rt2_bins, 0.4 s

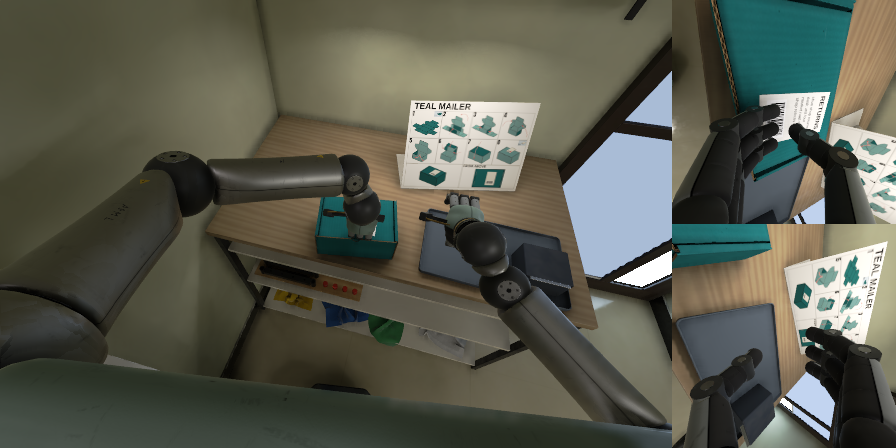R 580 -245 1052, 75 -12 -65, 64 -11 76, 50, tips 0 -35 145, 23 33 146, 0 33 147, -23 33 146. L 603 -22 966, 47 -5 -88, 88 -8 47, 11, tips 0 15 145, 23 -14 147, 0 -14 147, -23 -14 147. Base. Head 6 54. Camera 128 6 1620, 58 6 -82, 10 -99 0

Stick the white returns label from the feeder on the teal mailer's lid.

0 128 128 128 128 128 128 154 128 128 128 128 128 128 128 128 128 128 128 128 120 166 170 128 128 117 198 128 137 128 128 119 128 128 120 128 128 120 128 128 128 128 128 128
